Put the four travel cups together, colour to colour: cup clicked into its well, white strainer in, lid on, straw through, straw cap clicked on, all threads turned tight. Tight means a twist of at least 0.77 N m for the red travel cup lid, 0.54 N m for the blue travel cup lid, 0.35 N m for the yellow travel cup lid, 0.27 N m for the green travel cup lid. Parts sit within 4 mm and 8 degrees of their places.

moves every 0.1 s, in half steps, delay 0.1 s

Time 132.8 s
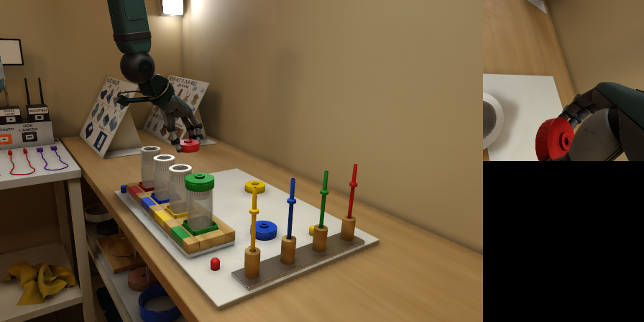C517 R459563490528596490542498591053t515512625i521580625m504580625e422426454

R389464497499482503500
R410480495501484502500
R442508496500490500500
R472524499
hold
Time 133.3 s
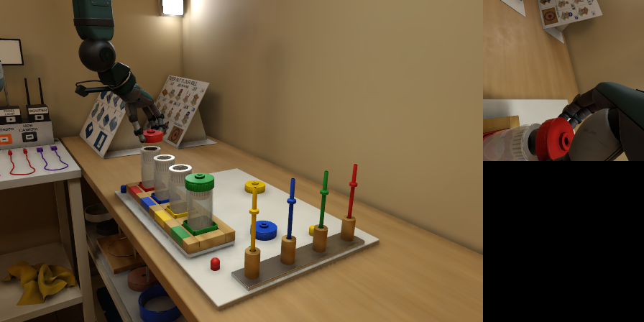C517 R440561488528596493531498595053t515512625i521580625m504580625e414422457

R499504503500500500500
hold
hold
R499510503499496498500
R499520503499494496500
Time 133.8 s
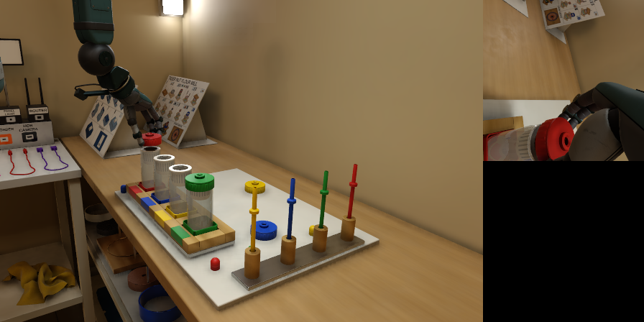C517 R439562489529596493530498595053t515512625i521580625m504580625e414423458

R498524501
R500522500
R500520500
R500518500
hold
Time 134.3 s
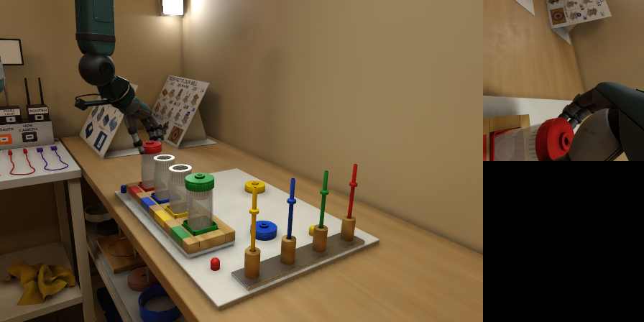C517 R439568489530595493529498596053t515512625i521580625m504580625e417429461

R500504500
hold
hold
R500502500501504504500t500512499i500493500m500496500
R502502499503512509500t501518497i500489499m500494499
R506502500513538527500t501519497i500488499
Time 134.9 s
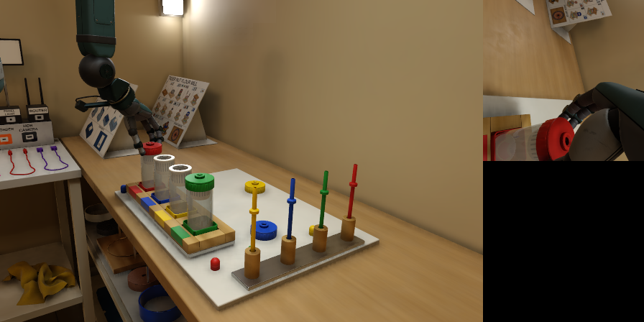C517 R439568489528596493531498595053t514512625i521580625m504580625e417429461

R510500499524566545500t502520497i499487498m500492498
R511500496534582550500t503520497
R510502492541586547500
R507504489549584540500
R504506488558580533500
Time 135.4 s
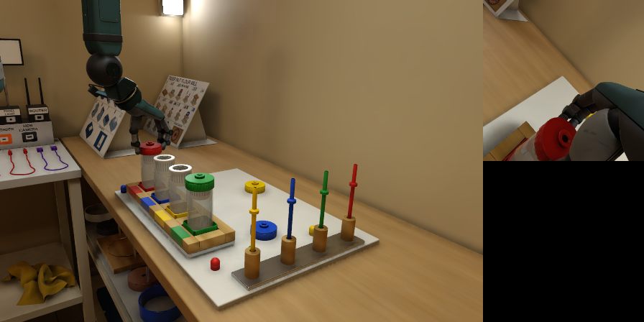C517 R440568489492599514581498559052t513512624i521579625m504579624e421430459

R499508485567576528500
R497508484570566521500
R498506488549540513500
R498504494521516506500
hold
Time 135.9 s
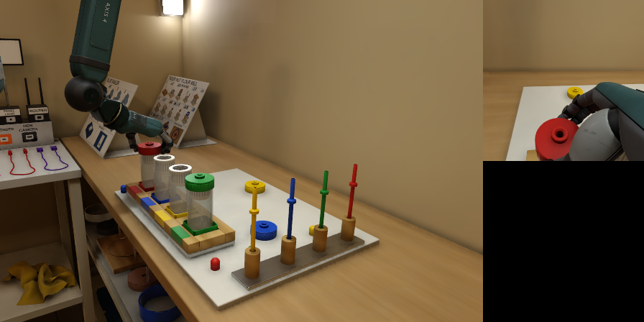C517 R441568488494578562599500510052t514513624i521579625m504580624e428443463

R498502501
Rt502515498i499491499m500495500
Rt501505500i500497500m500498500
R498502501500500500500t500499500i500501500m500501500
R499502503498498501500t500497500i500503500m500503500
R499502503491492499500t500495500i500505500m500505500
R499498509463470491500t500495500i500507500m500506501
R501492515435442484500t500497500i500505500m500504501
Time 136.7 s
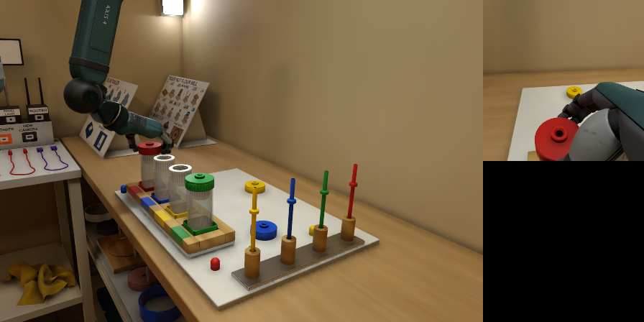C517 R440569488492581558599500514061t514508624i522583626m504584624e426439462

R499490515428422474500i500502500
R498492511433414465500t501501500
R494496508444410460500
R490498508452408453500
R487500504462408445500
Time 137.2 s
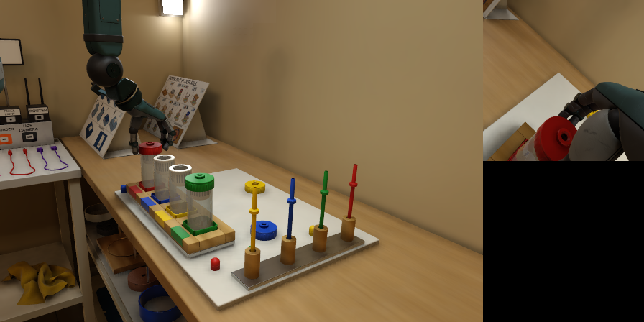C517 R440568489502600500564499577065t515507624i522587626m504587625e418427459

R485504501472410436500
R486508496481416426500
R485508494489428424500
R491504497493456449500
R497500499497484480500
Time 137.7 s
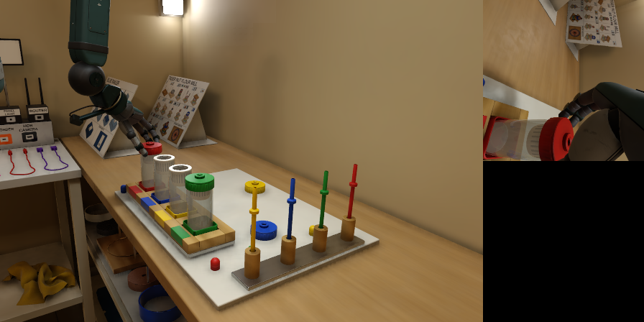C517 R439568489561580503496499600065t515507624i522587626m504587625e418437467

hold
R499500498500500500500
Rt500505500i500496500m501495500
R500502500
Rt500505500i500496500m500495500
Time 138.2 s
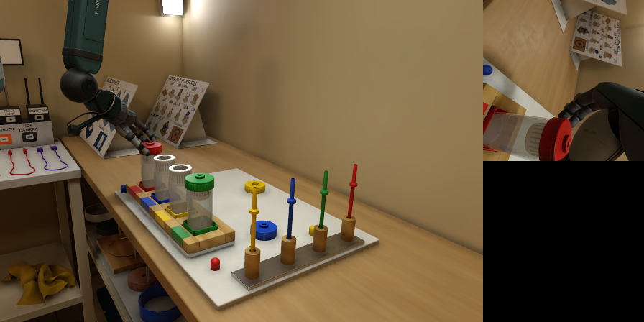C517 R439568489563577505493500600060t515509624i522585626m504584625e418437468

R502500499501502502500t500505500i500496500m500495500
Rt500499500i500495500m500495500
Rt500501500i499500500m500500501
R500500500499502503500t500508500i499497500m500499500
R500500500500504506500t501517498i499493499m500497499
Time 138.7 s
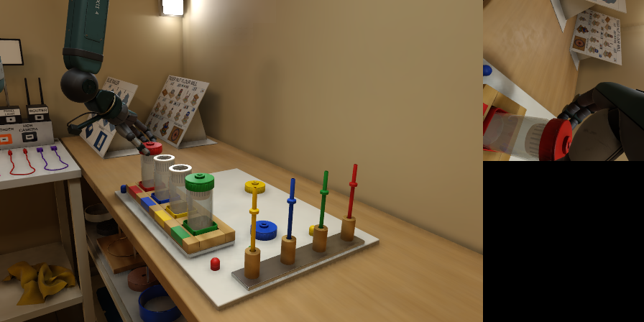C517 R439568489563578504494500600056t515510624i521581626m504581626e418437467

R503498501501512515500t501520497i500489498m500494498
R508496504505534539500
R512494504508560563500t502519498i500487499m500492499
R514494504518578572500t503519497
R513496500524586566500i499488499
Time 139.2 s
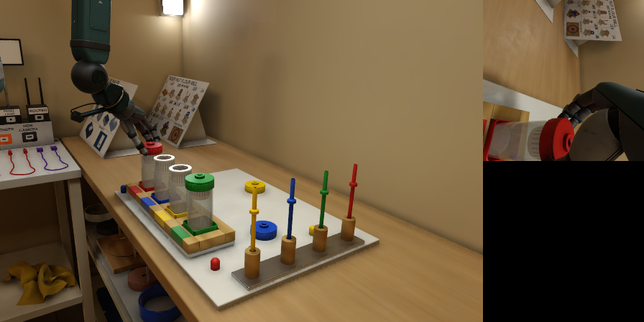C517 R439568489533594493524499597052t514513624i522580625m504581625e417429461

R511498496534590558500
R509500495542592549500
R506502492551590544500
R504504488559588537500
R500508487571582529500
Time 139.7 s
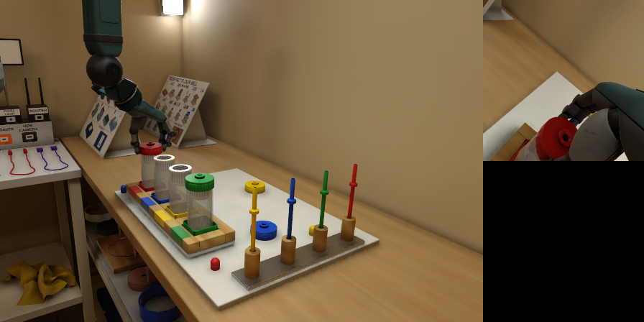C517 R440568489489597522587499549052t514514624i521580626m504581625e422431459

R499508485577570521500
R499506490553542512500
hold
R500500500504502501500
R498500501
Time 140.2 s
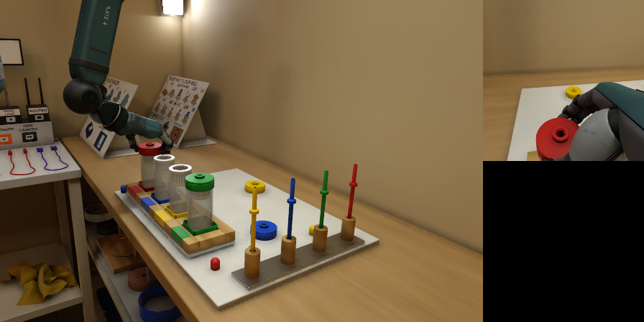C517 R441568488494578563600500510052t514513624i521579626m504581625e428443463

hold
Rt503515499i500492499m500494500
Rt501505500i500497500m500498500
Rt500499500i500501500m500501500
R501500502498498501500t500497500i500503500m500503500
R501500502491492499500t500495500i500505500m500505500
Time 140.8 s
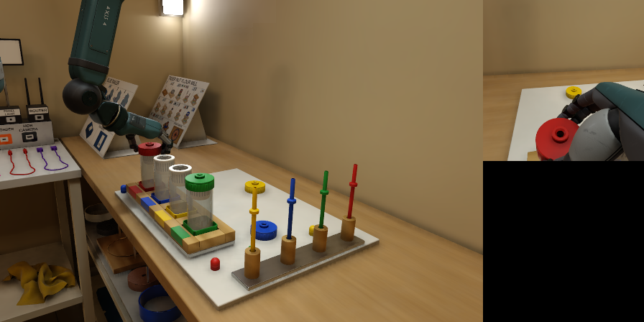C517 R440568488494578563600500510055t515512624i522581626m504582625e428443463

R501498508463470491500t500494500i499507500m500506500
R501494515435442484500t500496500i500504500m500503500
R499490515428422474500t501499500
R496492512434414467500
R494496508444410460500
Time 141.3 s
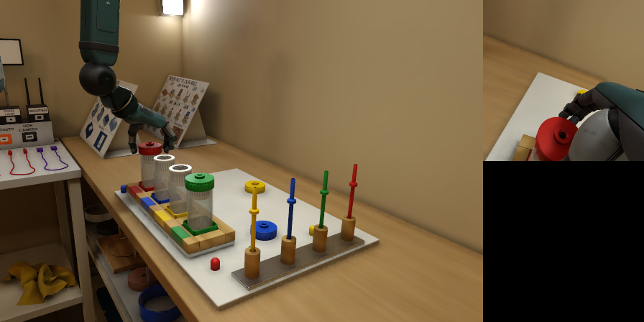C517 R440568489490597520586499552066t515506624i521587626m504587625e421429459

R490498508454408452500
R489500504464408444500m501500500
R485502501470410436500
R486506496479416427500
R486508496489426424500
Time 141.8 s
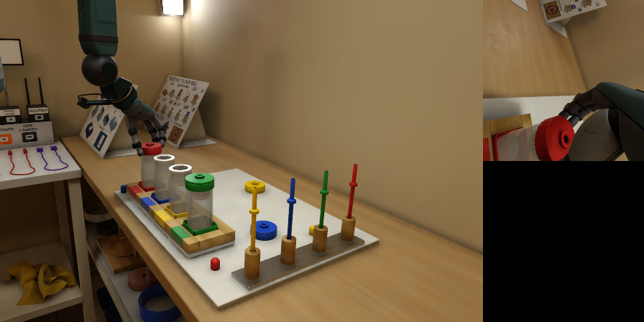C517 R439568489537593493520499598065t515507624i522587626m504587625e417431463

R491506497495456449500
R495502497497484480500
hold
R501500497500500500500
Rt500505500i500497499m500495500
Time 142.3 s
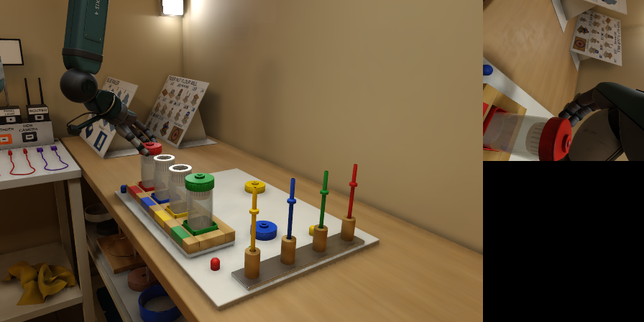C517 R439568488563577504493500600065t515507624i522587626m504587625e418437468

R501500502
Rt500505500i500496500m500495500
R500500500501502502500t500504500i500494500m500495500
Rt500499500m500495500
Rt500501500i499500500m499500500
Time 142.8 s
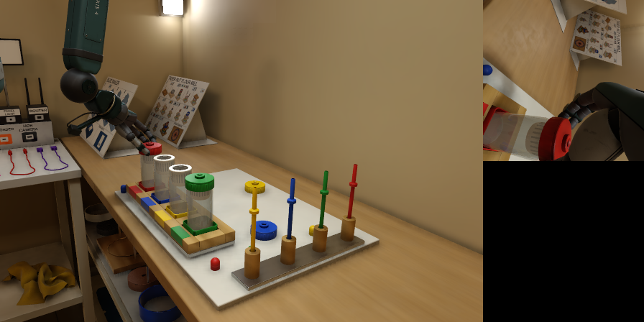C517 R439568489563578504494500600055t515511624i521581625m504581625e418437467

R500500500499502503500t500509500i499497500m500499500
R500498500500504506500t501517498i500493499m500498499
R503498501501510515500t501520497i500489499m500495499
R507496502505534539500i500488499m500494499
R512494504509560564500t501519498i499486499m500492499
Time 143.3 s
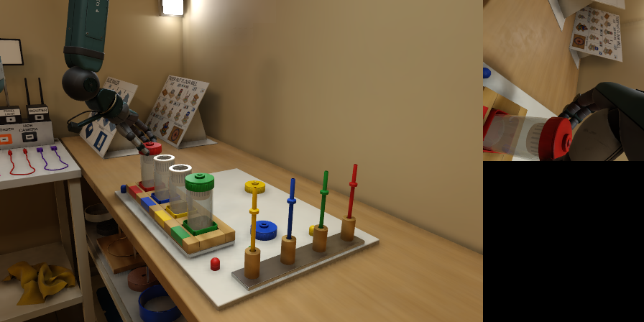C517 R439568489556583501500500600053t514513624i521581625m504581625e417433465

R514494504518578572500t502519497
R513496500524586566500t503519497
R509498497534590558500i500488498
R509500495542592549500
R506502492550590542500
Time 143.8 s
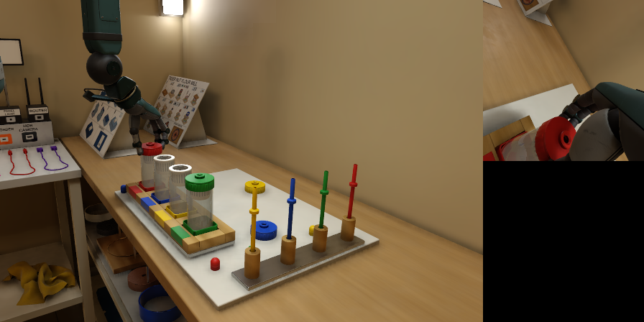C517 R440568489499600502567499574053t513513624i521580626m504581625e419428459

R502502489561588536500
R500506487571582529500t505520497
R497508486575570521500
R497506491553542512500
hold
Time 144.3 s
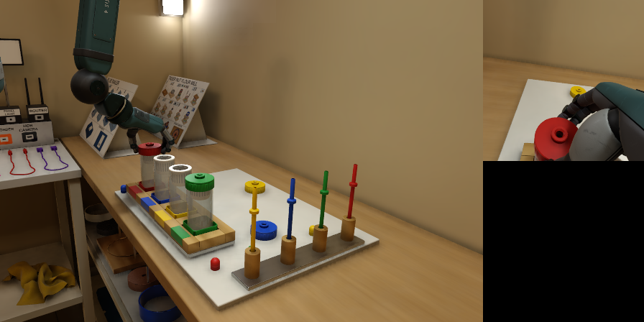C517 R440568488492580559599500513053t514513624i522580626m504581624e428443463

R498500501
hold
hold
Rt504515499i499491499m500495500
Rt501505500i500497500m500498500
R499500503498498501500t500499500i500501500m500501500
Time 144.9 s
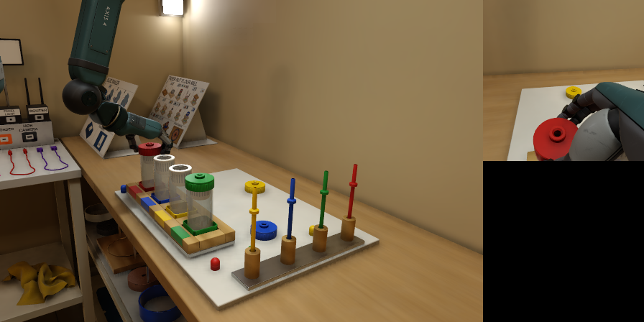C517 R440568488494578563600500510053t514513624i522580626m504581624e428443463

R499500504491492499500t500497500i500503500m500503500
R499498509463470491500t500495500i500505500m500505500
R500494513435442484500t501495500i500506500m500506501
R499492515428424474500t501497500i499504500m500503501
R496492512434414467500i499501500
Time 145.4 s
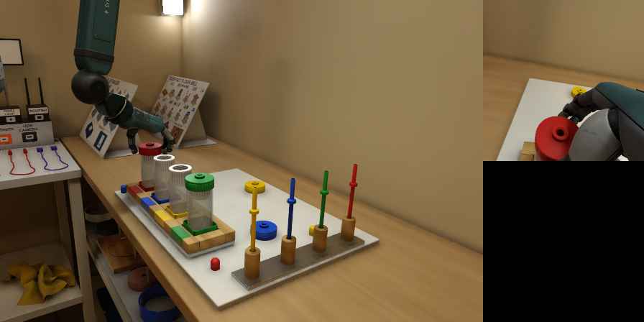C517 R440568489488594533593499538065t514507624i522587626m504587625e422431459

R493496511444410460500
R490498508454408452500
R489500504464408444500
R485504501470410436500
R486508496479416427500
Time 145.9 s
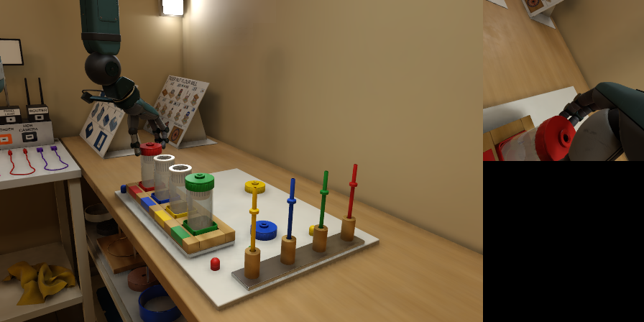C517 R440568489524597492535499594065t515507624i521587626m504587625e417429462

R485508494489428424500
R491504497495456449500
hold
R502500499499498496500
R501500497500500500500
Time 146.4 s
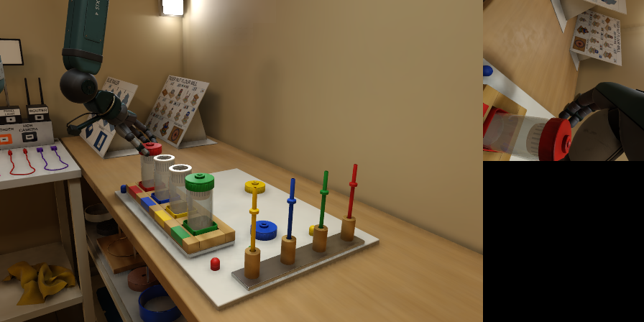C517 R439568489563577505493500600065t515507624i521587626m504587625e418438468

hold
Rt500505500i500497500m500495500
hold
R500500500t500505500i500497500m500495500
Rt500504500i500497500m500495500
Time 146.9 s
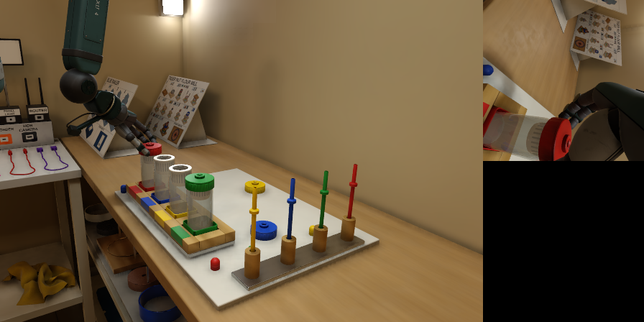C517 R439568488563577505493500600058t515511624i521584626m504582626e418438468

R500500500501502502500t500499500i500496500m501500500
hold
R500500500499502503500i500496500m500501500
R500500500498504507500t500504500i500498500m500498500
R503498501501510515500t501511499i500495499m500496499
R508496504505534539500t501519498i500490498m500494498
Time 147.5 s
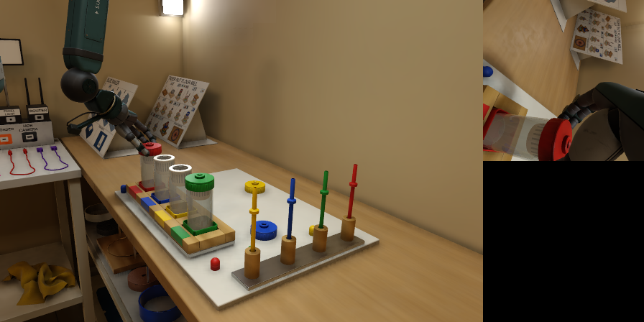C517 R439569489560580503496500600056t515510624i521580626m504582626e418436467

R512494504509560564500t502519498i500489499m500494499
R514494504517578570500t503520497i500487498m500492499
R513494500526586565500
R512496498534590558500t504519498i499487498
R511498494543592551500
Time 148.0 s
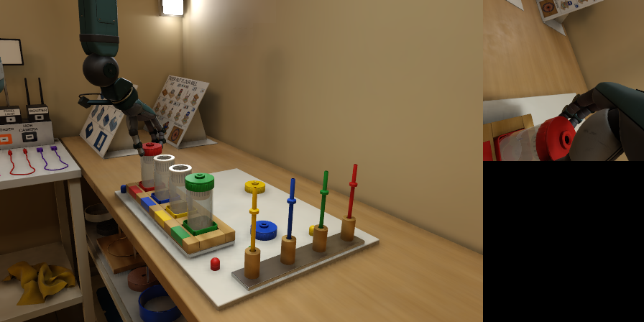C517 R440568489509599495554499584052t513513624i522580626m504580625e418428459

R506502492550590542500
R504504488561586536500
R500506487571580529500
R498506488575570521500
R497504491553544512500
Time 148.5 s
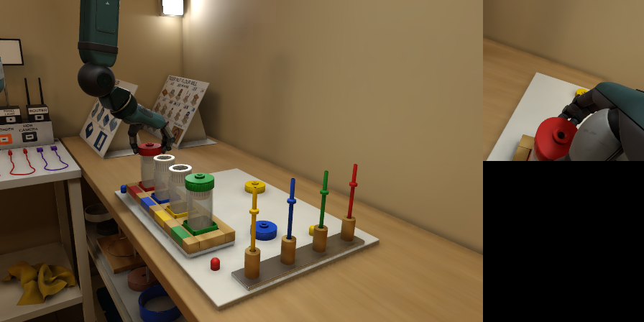C517 R440569488490587548597499523052t514512624i521579626m504580624e427439462

hold
hold
R498500501502500499500t505520497m500494500
hold
hold
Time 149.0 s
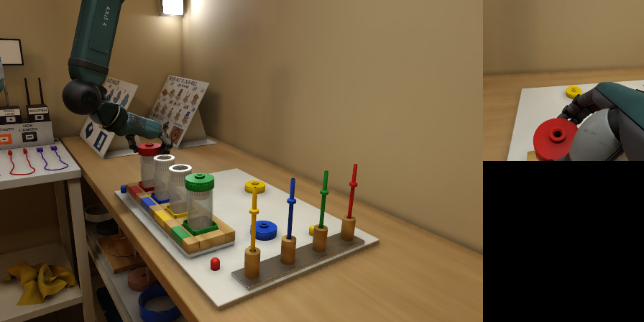C517 R440569488494578563600500510053t514512624i521579626m504580624e428444463

Rt504515499i499491499m500496500
R499500503t501505500i500497500m500498500
R499500503498498501500t500499500i500501500m500501500
R499500504491492499500t500497500i500503500m500503500
R499496509463470491500t500495500i500505500m500505500
R500494513435442484500t500495500i500506500m500506501
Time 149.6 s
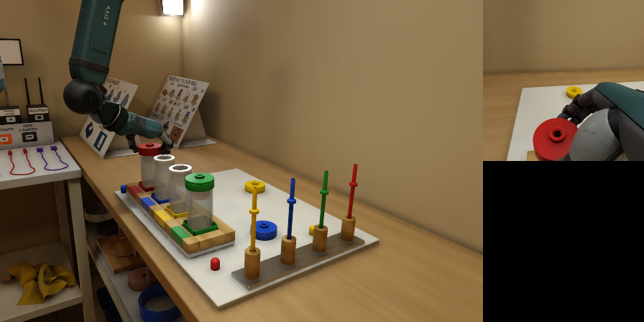C517 R440569488492581558599499514058t514510624i521582626m503582624e427440462

R498492513428424474500t501497500
R496494512434414467500t501500500i500502500m501502501
R493496511444410460500m501500500
R491498510452408453500
R489500504462408445500
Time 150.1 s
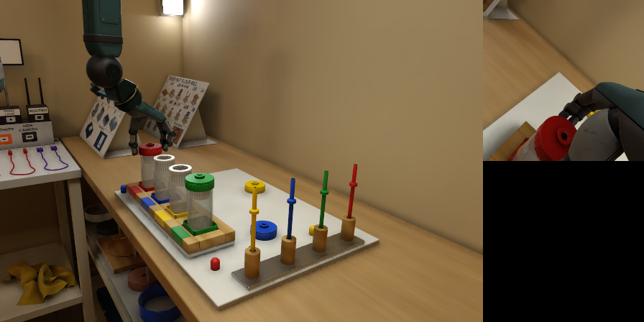C517 R440568489502600500564499577066t515507625i521587626m504587625e418428459

R485502501470410436500
R486508496481416426500
R485508494489428424500
R490504495495456449500
hold
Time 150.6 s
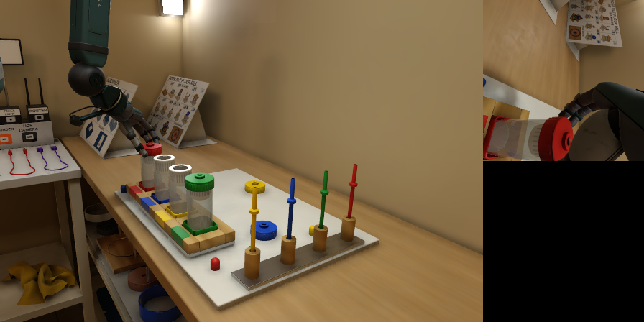C517 R439569488560580503496500600065t515507625i521587626m504587625e418437468

R500500500499498496500
R502502499500500500500
hold
hold
Rt500504500i500497500m500495500
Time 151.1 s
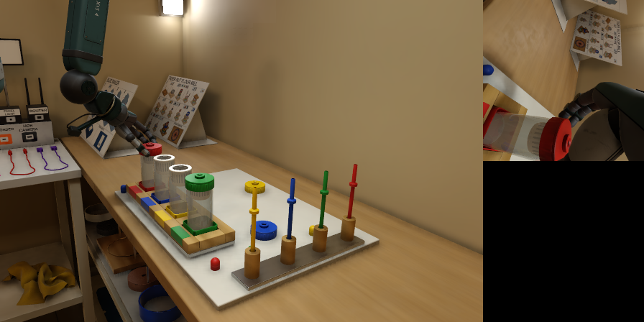C517 R439569489563577505493500600065t515507625i521587626m504587625e418438468

hold
Rt500504500i500496500m500495500
R500500500499502503500t500504500i500496500m500495500
Rt500504500i500496500m500499500
R500498500501502502500t500499500i500496500
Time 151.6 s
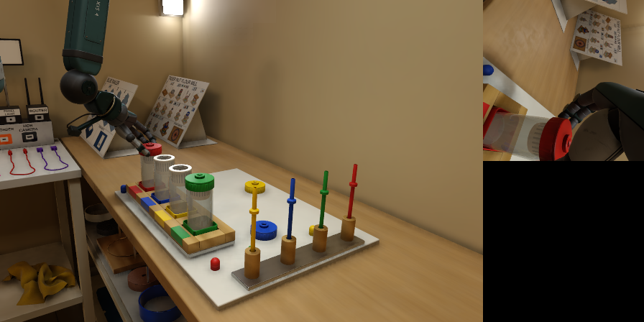C517 R439569489563578504494500600056t515510625i521582626m504581626e418438468

R500498500500504506500i500500499
R503498501501510515500t501507499i500496499m500496499
R508496504505534539500t501516499i499492499m500494499
R512494504509560564500t501520498i499489499m500493499
R514494504518578572500
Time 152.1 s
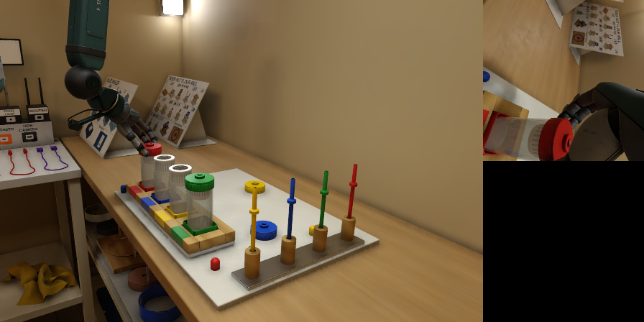C517 R439569489546589496511499599054t514512624i521580625m504581625e417431463

R513496500524586566500t503519498i500488499m500491499
R512498498534590556500
R511500494542592549500t504519497
R506502492552590542500
R504504488561588536500
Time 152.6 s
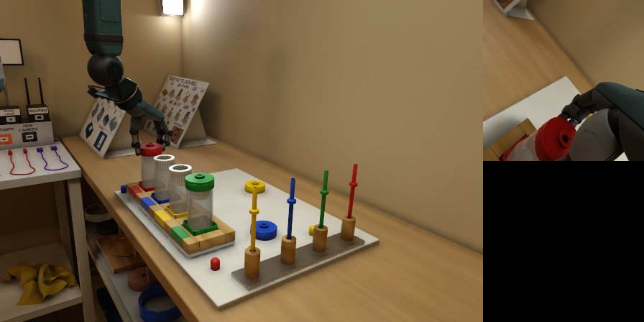C517 R440568489493599511578499562052t513512624i522579626m504580625e421430459

R500508487571580529500
R497508486575570521500
R497506491553542512500
R499504496523516505500
hold
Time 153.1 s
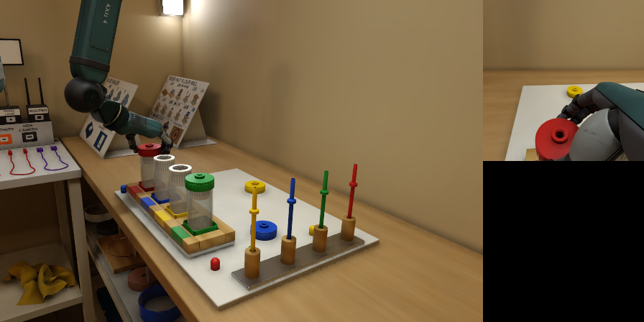C517 R440569488494578563599500510052t514513624i522579626m504580625e428444463

R498500501
Rt504519497i498489498
Rt503515499i499492499m500494500
Rt501505500i500497500m500498500
R499500503500500500500t500499500i500501500m500501500
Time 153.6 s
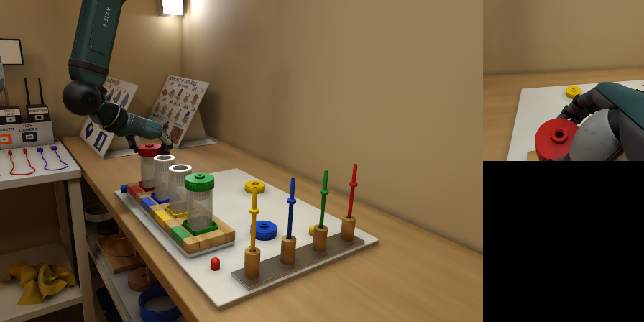C517 R440569488494578563600500510053t514512624i522579626m504580625e429444463

R499500503498498501500t500497500i500503500m500503500
R499500504491492499500t500495500i500505500m500505500
R501498508463470491500t500495500i500508499m500507500
R500494513435442484500t501497500i499505499m500504500
R499492515428422474500t501499500i499502500
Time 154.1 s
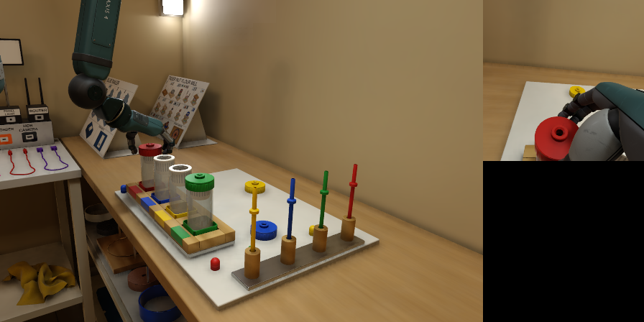C517 R440569489488591540595498531066t514506624i522587625m504587625e424435460

R496494512434414467500t501501500
R495496510444410460500
R490498508454408452500
R487500504462408445500
R485504501470410436500
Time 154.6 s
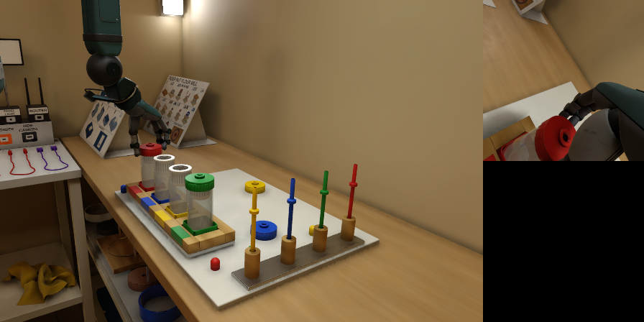C517 R439569489518598493543499590065t515507624i521587626m504587625e418428460

R486506496479416427500
R485508494489428424500
R492504496495456449500
R497502499
hold
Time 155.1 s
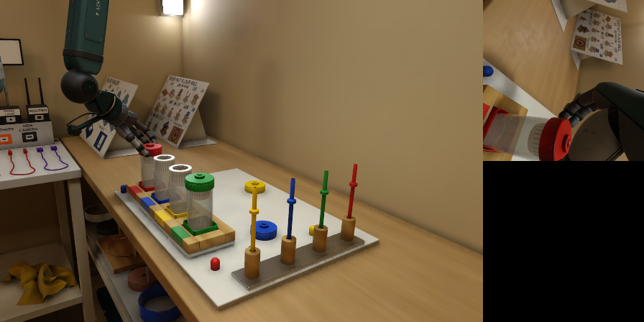C517 R439569489563577504493500600065t515507624i521587626m504587625e418438468

R499500498500500500500
hold
Rt500505500i500496500m500495501
hold
Rt500505500i500496500m500495500
R500500500501502502500t500504500i500496500m500495500
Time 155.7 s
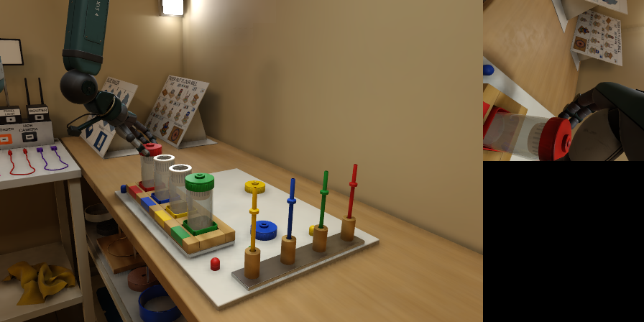C517 R439569489563577504493500600057t515511624i521583626m504583626e418438468

Rt500499500i500495500m500495500
Rt500502500i500499500m500499500
R500500500499502503500t500511499i500496499m500498499
R502500499500504506500t501519498i500492499m500497499
R503498501501510515500t501520498i499490499m501494499
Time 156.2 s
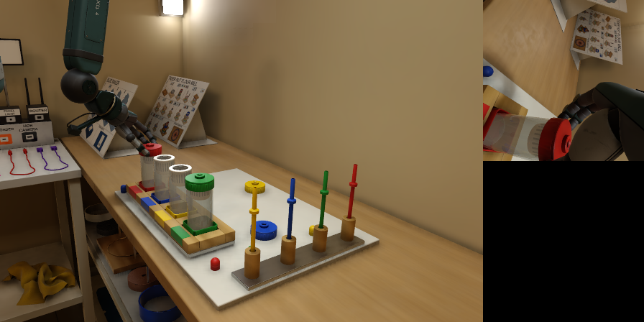C517 R439569489561579503495500600053t515513624i521581625m504581625e418437467

R508496504505534539500t502520497i499487498m501492498
R512494504509560564500t502519497m500491498
R514494504517578570500
R513496500524586566500m500492499
R510500499534590558500
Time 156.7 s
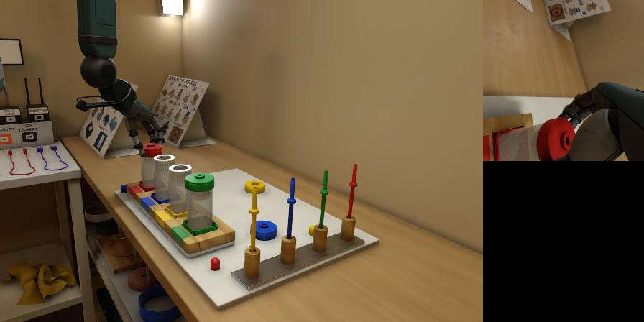C517 R440569489515599493546499589052t514513624i521580625m504580624e418428460

R509500495543592551500
R506502492550590542500
R504506488561588536500
R500508487571582529500
R497508486575570521500t504520497i500489499
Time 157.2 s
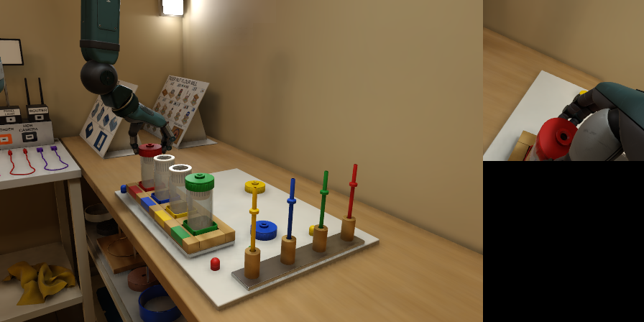C517 R440569488488590542596499528052t514513624i521579625m504580624e425435460

R497506491553542512500
hold
hold
R498500501502500499500
hold
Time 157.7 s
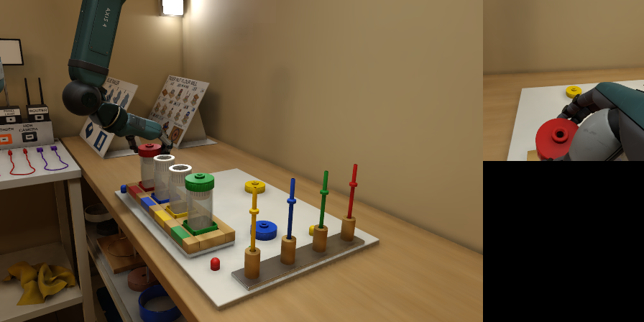C517 R440569488494578563600500510052t515513624i522579626m504580624e429444463

hold
Rt502515498i499492499m500494500
Rt501505500i500497500m500498500
R499502503498498501500t500499500i500501500m500501500
R499500504489492499500t500497500i500503500m500503500
R501498510461470492500t500495500i500505500m500505500
R501494515435442484500t500494500i500507500m500506501
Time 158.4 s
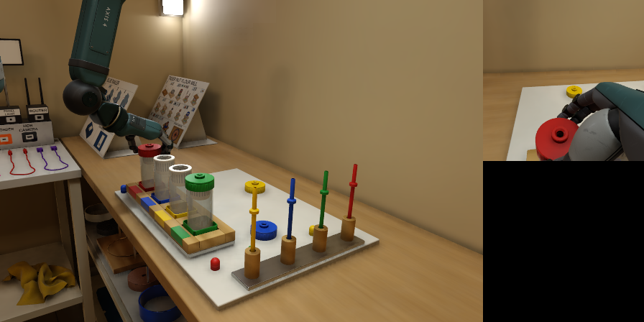C517 R440569488492581558599500514057t515511624i522582626m504583624e427440462

R499492515430424473500t500496500i499504500m500503501
R496492512436414467500t500499500
R492496509444410460500
R490498508452408453500
R489502504462408445500
